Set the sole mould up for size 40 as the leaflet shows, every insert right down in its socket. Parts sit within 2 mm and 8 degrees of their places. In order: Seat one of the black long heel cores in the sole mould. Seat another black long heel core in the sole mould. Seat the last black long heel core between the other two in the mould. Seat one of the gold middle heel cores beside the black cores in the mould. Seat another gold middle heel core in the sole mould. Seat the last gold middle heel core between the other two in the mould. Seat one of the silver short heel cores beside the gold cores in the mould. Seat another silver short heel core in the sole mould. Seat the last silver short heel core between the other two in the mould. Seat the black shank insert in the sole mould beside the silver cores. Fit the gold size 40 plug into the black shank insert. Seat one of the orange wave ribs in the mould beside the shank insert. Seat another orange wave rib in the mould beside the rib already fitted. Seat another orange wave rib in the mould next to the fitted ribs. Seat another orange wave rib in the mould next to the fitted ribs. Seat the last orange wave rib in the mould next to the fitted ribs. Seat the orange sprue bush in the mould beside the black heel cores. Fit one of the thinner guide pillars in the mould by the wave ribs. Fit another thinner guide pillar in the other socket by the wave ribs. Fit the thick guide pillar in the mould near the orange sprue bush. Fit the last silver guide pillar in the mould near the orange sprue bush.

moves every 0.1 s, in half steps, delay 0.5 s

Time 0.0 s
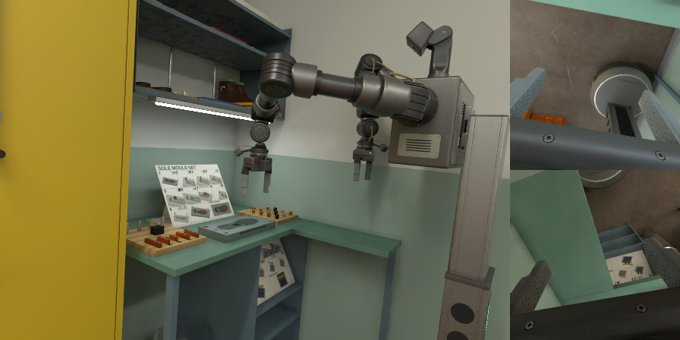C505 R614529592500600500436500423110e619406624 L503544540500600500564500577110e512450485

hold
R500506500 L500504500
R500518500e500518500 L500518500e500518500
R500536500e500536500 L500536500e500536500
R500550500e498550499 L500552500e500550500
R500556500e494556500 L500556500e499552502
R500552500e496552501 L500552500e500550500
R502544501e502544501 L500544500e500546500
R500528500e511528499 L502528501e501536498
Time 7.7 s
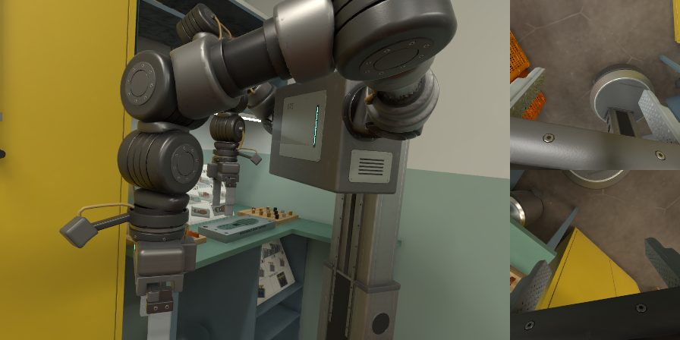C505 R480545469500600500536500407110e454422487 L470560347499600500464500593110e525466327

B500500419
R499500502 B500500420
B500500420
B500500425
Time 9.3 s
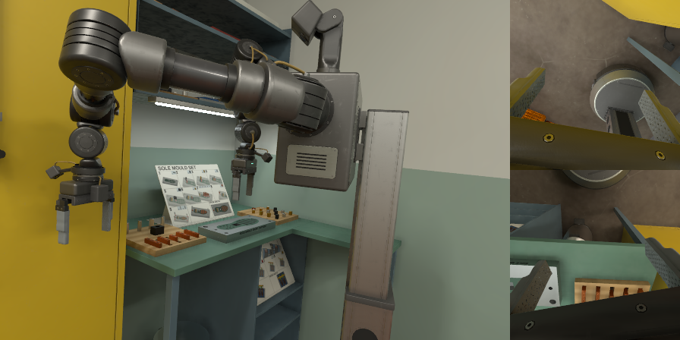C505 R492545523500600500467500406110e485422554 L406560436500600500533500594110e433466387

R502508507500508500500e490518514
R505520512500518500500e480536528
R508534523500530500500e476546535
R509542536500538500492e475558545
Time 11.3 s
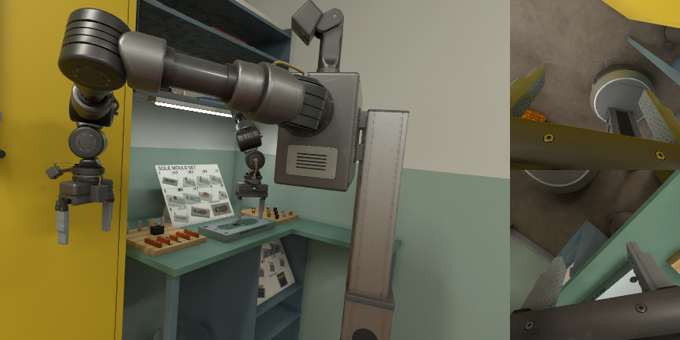C505 R500569548500600500404500472071e482463594 L406560436500600500533500594110e433466387

R513498541500542500500e538484536
R513500541500542500494
R513500541500542500500e554510553
R513500541500542500493e561526557
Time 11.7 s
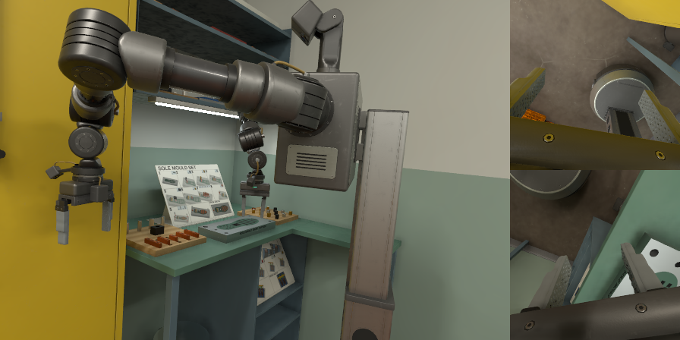C505 R503569558500600500400500504059e491465607 L406560436500600500533500594110e433466387

R513500541500542500500e572536562
R513500543500542500494e572536554
R513500543500542500500e570520547
R511500541500542500494e562506536
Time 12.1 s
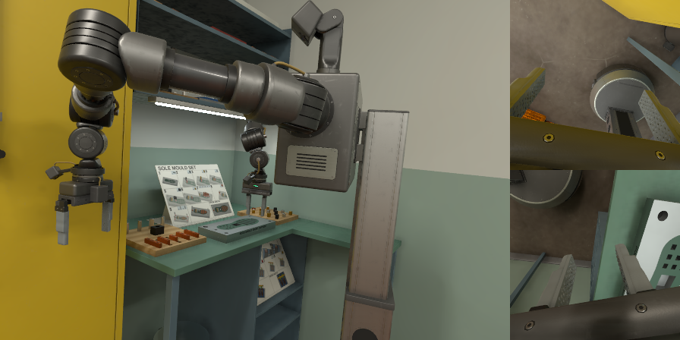C505 R505569565500600500405500530047e498463613 L406560436500600500533500594110e433466387

R513500541500542500500e562506532
R513500541501542498500e562516530
R513500541500542500500e567516529
R513502543502544501500
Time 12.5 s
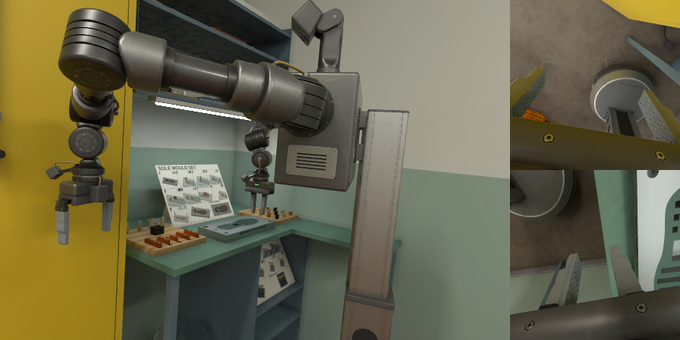C505 R507569573500600500417500556034e511469625 L406560436500600500533500594110e433466387

R513500543502542501500
R511498541500542500500
R514500539500542500500
R513500541500542500500
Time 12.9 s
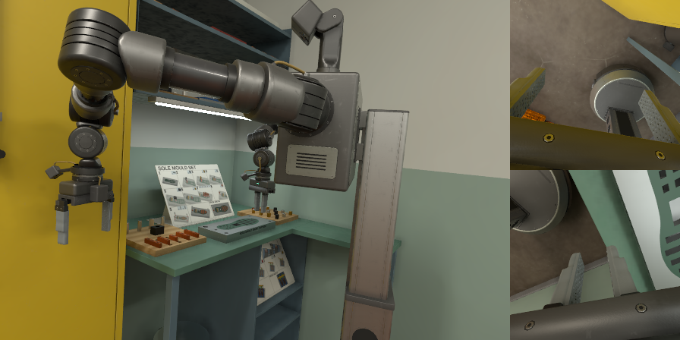C505 R510569582500600500440501580028e528471634 L406560436500600500533500594110e433466387

R513500543500542500500
R513500543500542500500
R513500541502542501500
R513500541500542500500
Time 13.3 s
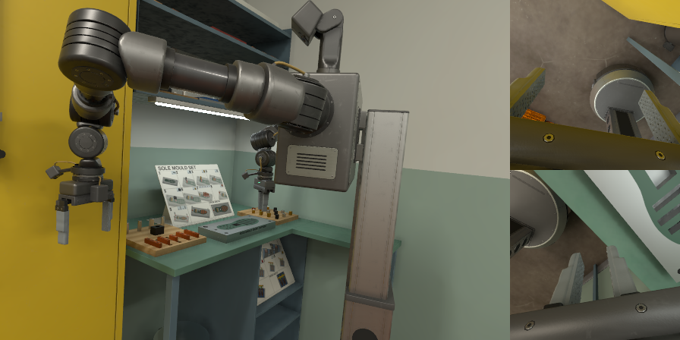C505 R512569590500600500462500593028e537472637 L406560436500600500533500594110e433466387

R511498541500542500500e545500502
R511498541500542500500e543500502
R511500541502542501500e539502501
R513500541500542500500e542504499
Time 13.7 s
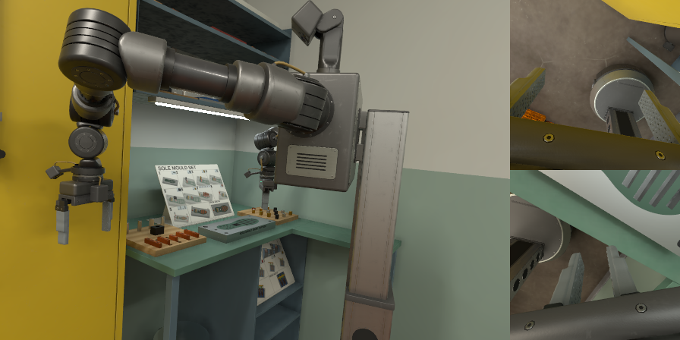C505 R515569598500600500491500600028e549472639 L406560436500600500533500594110e433466387

R513500541500542500500e538506498
R513500541500542500500e538504498
R513500541500542500500
R513500541500542500500
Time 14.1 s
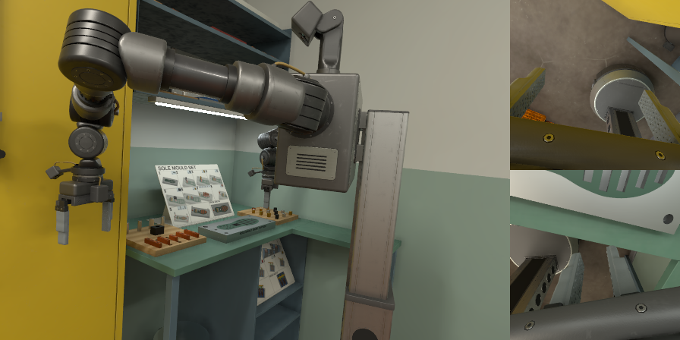C505 R517568606500600500520500598028e559473640 L406560436500600500533500594110e433466387

R513500541501542498500
R513500541502542499500
R513500543502542501500
R513500543500542500500
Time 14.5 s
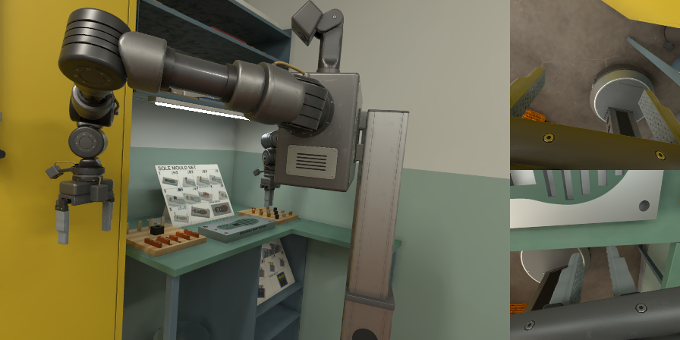C505 R520569615500600500548500588028e567473640 L406560436500600500533500594110e433466387

R513500541500542500500
R513500541500542500500
R511500541500542500500
R511500541500542500500
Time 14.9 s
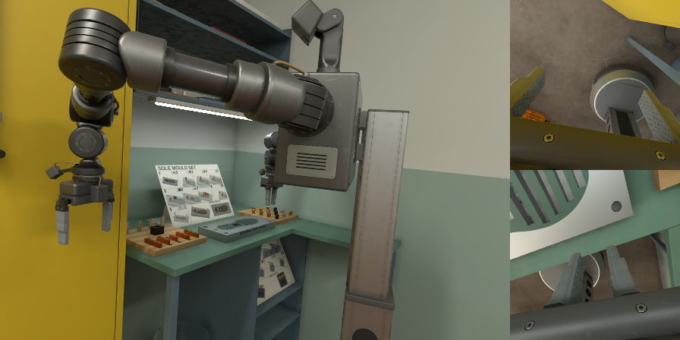C505 R522569623500600500571500571028e574475640 L406560436500600500533500594110e433466387

R513500541502542501500
R513500541502542501500
R513502541500544500500
R513508541501542498500
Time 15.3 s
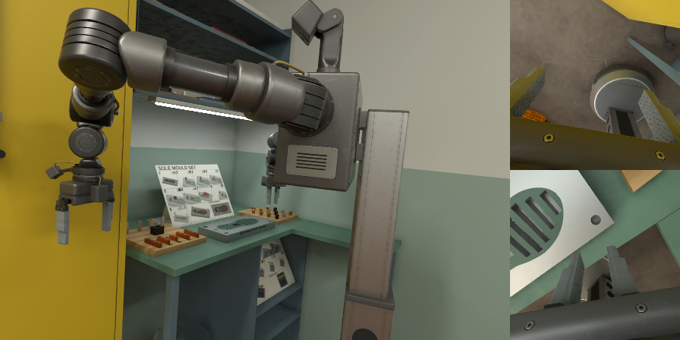C505 R525569631500600499588500547028e579476639 L406560436500600500533500594110e433466387

R513516543501542498500
R511522541500542500500
R513526541500542500500
R513526541502542501500
